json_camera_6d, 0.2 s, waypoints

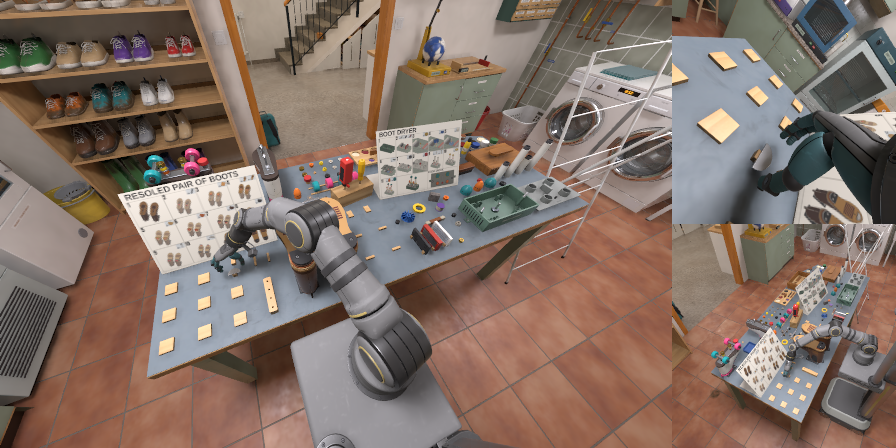R -363 146 780, -2 65 76, -94 24 -24, 57, tips 13 4 104, 18 74 106, 3 74 105. Base. Head -22 50. Camera 741, 0 -64 -77
{"arm": {"position": [-0.363, 0.146, 0.780], "rotation": [0.339, 0.721, -0.604, -0.940, 0.244, -0.237], "gripper": 0.057, "thumb": [0.013, 0.004, 0.104], "index": [0.018, 0.074, 0.106], "middle": [0.003, 0.074, 0.105]}, "base": [0.000, 0.000, 0.000], "head": [-0.382, 0.872]}

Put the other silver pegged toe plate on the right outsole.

{"arm": {"position": [-0.364, 0.166, 0.794], "rotation": [0.353, 0.713, -0.605, -0.935, 0.254, -0.247], "gripper": 0.057, "thumb": [0.013, 0.004, 0.104], "index": [0.018, 0.074, 0.105], "middle": [0.003, 0.075, 0.105]}, "base": [0.000, 0.000, 0.000], "head": [-0.382, 0.871]}
